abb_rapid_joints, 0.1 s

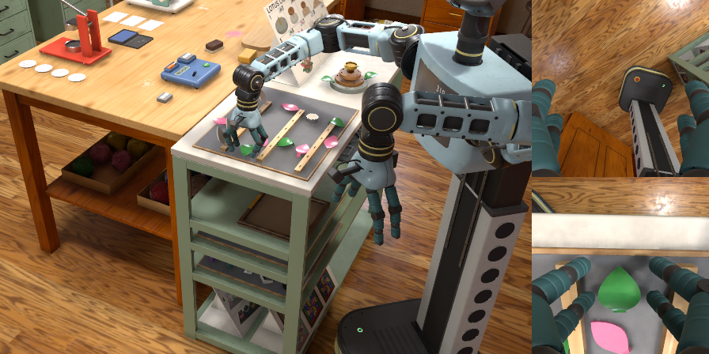R joints 67 65 -80 93 -99 75 -114, 491 -345 892, 5 5 -100, 78 -62 0, 51, tips 19 -34 131, 19 33 131, -19 34 131, -19 -33 131. L joints -14 128 25 99 -53 91 -53, 431 349 1190, 0 0 -100, 24 -97 0, 112, tips 19 66 131, 19 -66 131, -19 -66 131, -19 66 131. Torso joints 737. Base. Camera 855 1163 1918, -22 -78 -59, -97 25 3
T_ROB_R: MoveAbsJ [66.6,64.8,-79.8,92.8,-99.1,75.4,-113.6], vmax, fine, tool0;
T_ROB_R: g_MoveTo 51.2;
T_ROB_R: Set_thumb [18.7,-34.0,130.7];
T_ROB_R: Set_index [18.6,33.4,130.7];
T_ROB_R: Set_middle [-18.6,34.0,131.0];
T_ROB_R: Set_ring [-18.6,-33.4,130.6];
T_ROB_L: MoveAbsJ [-14.3,127.7,25.4,99.1,-52.9,90.5,-53.3], vmax, fine, tool0;
T_ROB_L: g_MoveTo 111.7;
T_ROB_L: Set_thumb [18.6,66.1,131.0];
T_ROB_L: Set_index [18.6,-66.1,131.0];
T_ROB_L: Set_middle [-18.6,-66.1,131.0];
T_ROB_L: Set_ring [-18.6,66.1,131.0];
Set_torso [736.8];
Set_base [0.0,0.0,0.0];

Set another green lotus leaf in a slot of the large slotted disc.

T_ROB_R: MoveAbsJ [66.6,64.9,-79.8,92.9,-99.1,75.3,-113.5], vmax, fine, tool0;
T_ROB_R: g_MoveTo 45.9;
T_ROB_R: Set_thumb [18.7,-29.0,130.7];
T_ROB_R: Set_index [18.6,28.4,130.7];
T_ROB_R: Set_middle [-18.6,29.0,131.0];
T_ROB_R: Set_ring [-18.6,-28.4,130.6];
Set_base [-0.2,-0.1,0.0];
